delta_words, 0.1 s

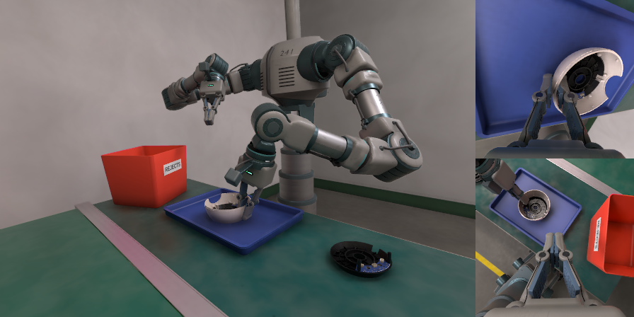R -87 25 748, -10 77 -63, -99 0 16, 0. L 1 235 547, -28 94 20, -77 -34 54, 7. Camera 264, -1 19 98, 100 6 0

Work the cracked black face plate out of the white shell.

R right 0 L right 1 down 2 tipaway 0 close 7
